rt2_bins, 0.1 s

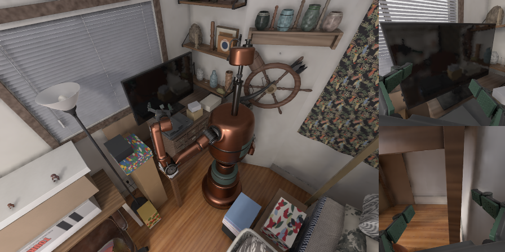R 163 -355 544, 98 14 -15, 17 -97 19, 138. L 406 408 1515, 89 -45 -7, -44 -83 -33, 138. Camera -500 924 2256, 54 -47 -70, -70 -71 -6

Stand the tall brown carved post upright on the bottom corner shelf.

0 128 128 136 128 128 128 0 128 128 137 128 128 128 0
